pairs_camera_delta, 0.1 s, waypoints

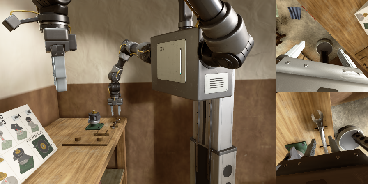R -169 167 1532, 4 98 17, 100 -2 -8, 42. L -188 -21 480, 4 99 16, -42 -13 90, 110. Base. Camera 489, -4 -99 -16

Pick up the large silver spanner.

R: position x=+0 y=+11 z=+1 rotation rx=+0.0 ry=+0.3 rz=+0.0 | L: position x=+0 y=+0 z=+0 | base forward=+0 left=+0 turn_left=+0.1
